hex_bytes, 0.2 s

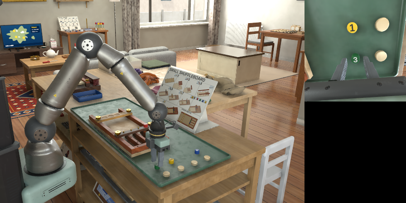R 22 654 1083, 0 100 0, 56 0 -83, 38. Base. Camera 693, 0 34 94, 100 0 0

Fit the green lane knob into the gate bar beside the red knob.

8027FF8B0800800800A7B800800800
